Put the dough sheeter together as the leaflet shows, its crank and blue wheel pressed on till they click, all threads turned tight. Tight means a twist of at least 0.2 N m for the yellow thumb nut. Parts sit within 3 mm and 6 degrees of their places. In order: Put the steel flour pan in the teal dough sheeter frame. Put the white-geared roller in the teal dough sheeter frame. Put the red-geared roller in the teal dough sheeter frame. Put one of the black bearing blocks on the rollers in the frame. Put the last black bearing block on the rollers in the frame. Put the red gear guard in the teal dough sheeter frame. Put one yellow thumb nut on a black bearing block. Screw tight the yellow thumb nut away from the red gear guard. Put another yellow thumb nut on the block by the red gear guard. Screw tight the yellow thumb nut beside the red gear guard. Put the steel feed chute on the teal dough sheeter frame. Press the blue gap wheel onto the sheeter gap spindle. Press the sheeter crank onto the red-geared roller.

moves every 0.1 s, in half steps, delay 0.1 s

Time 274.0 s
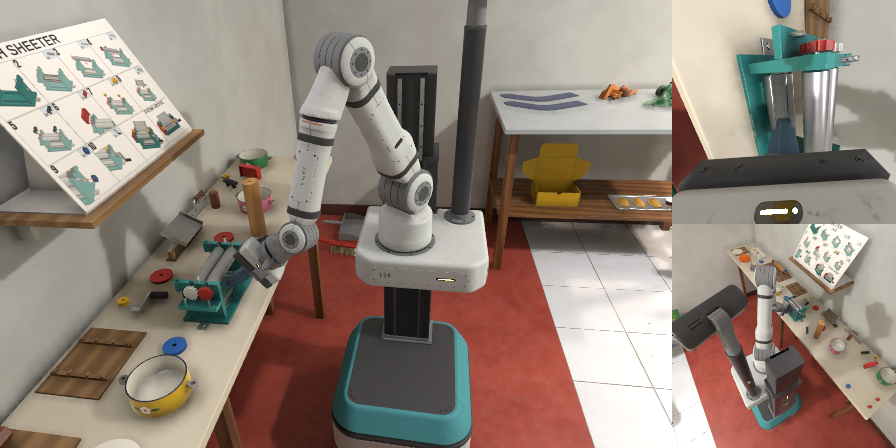C530 R428665471422561513439421510000e505545492

R508490499
hold
hold
R500500500
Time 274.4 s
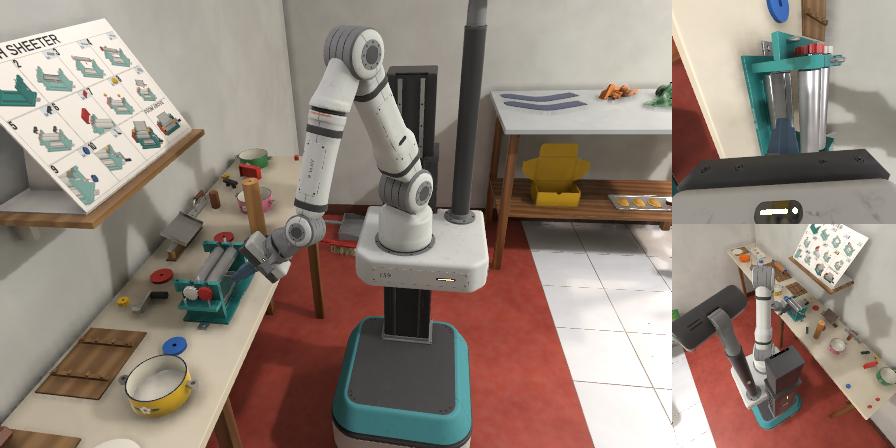C530 R430663470422561513439421510000e506544492

hold
R503500503500502497534
R508500506498504493500
R520498513495508483500
R531500522493512474500
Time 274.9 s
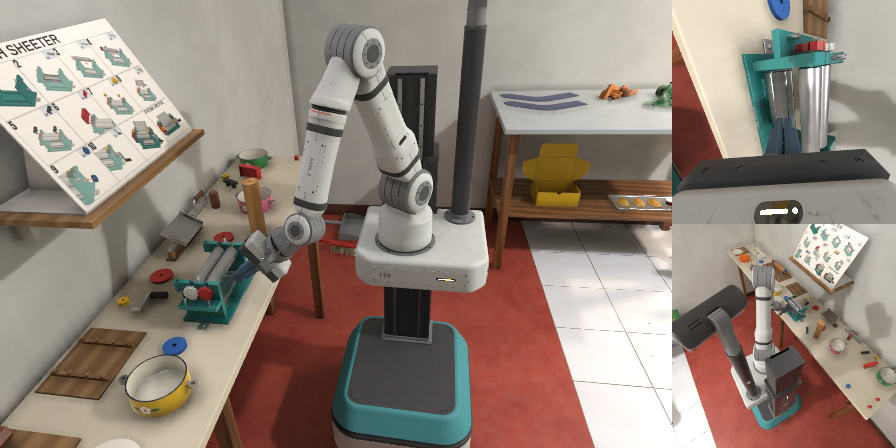C530 R431663472426565514436424513010e508543494

R541500533491516467500
R547500543489522463500
R548500552487524462500
R545500556486526460500
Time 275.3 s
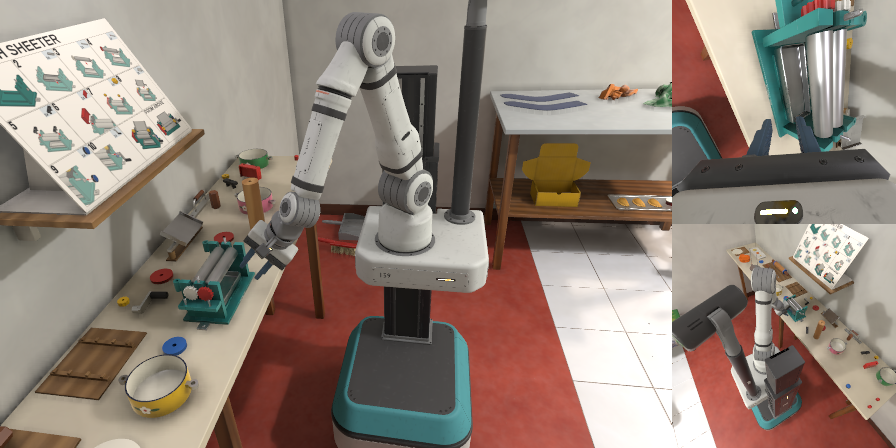C530 R439663478443580517424440525034e513540501

R534500563486526460500
R522498572487528462500
R506498585489532460500
R485496598488536457500
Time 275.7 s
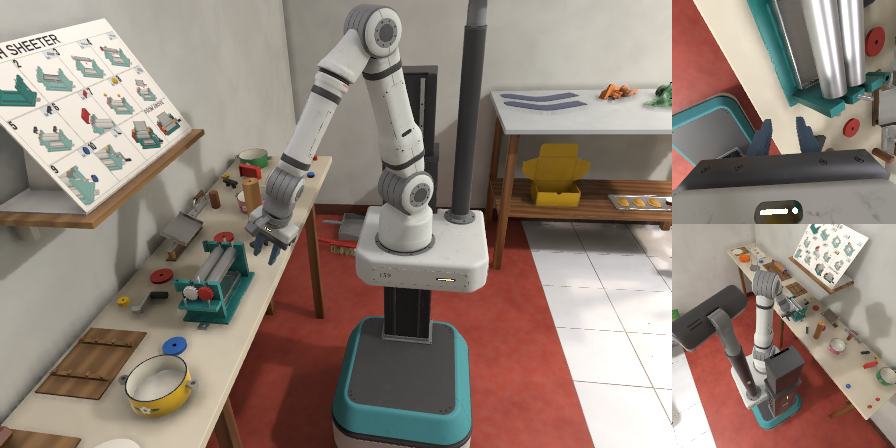C530 R445663492468593517418464544034e517537510

R469496603489536456500
R459494603493534461500
R461494590498530465500
R468494575500526472500
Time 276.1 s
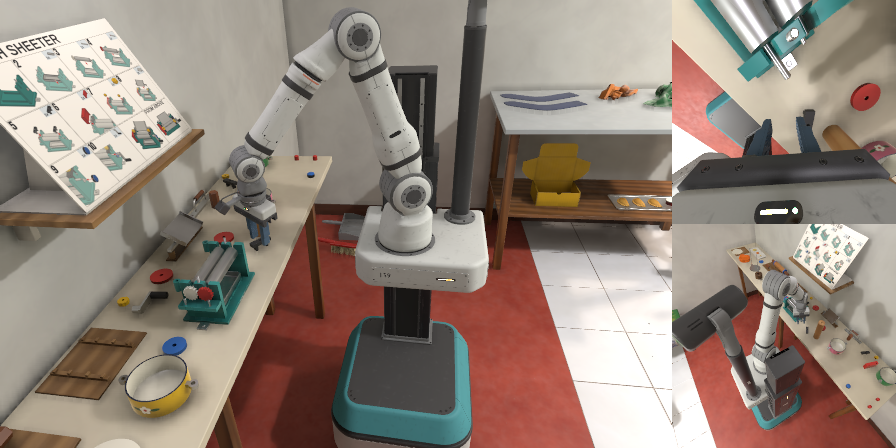C530 R438662512499599514425490565034e508539516

R479496555502520478500
R490496535501512486500
R495498519501506493500
hold
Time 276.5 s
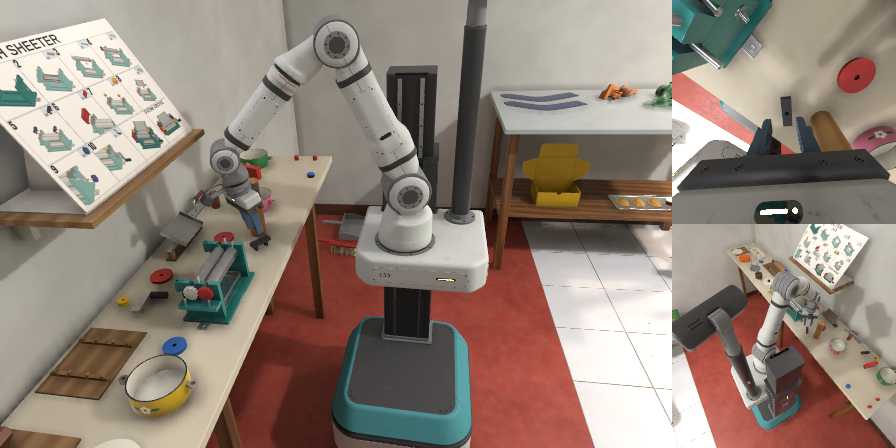C530 R434661523515598513433500574034e497543519

hold
hold
R500512503501500498500
R501528508501502498500
R501546511
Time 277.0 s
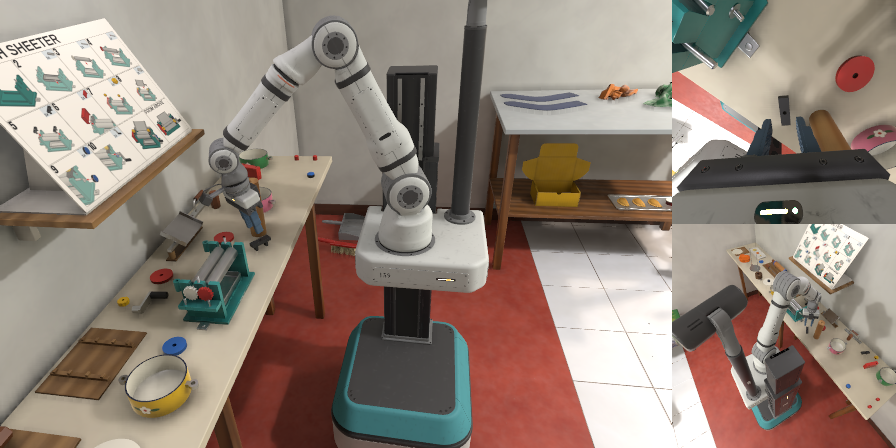C530 R434661523515598514433500575034e496543519

R504554511
R507548508
R506534505
R503516503
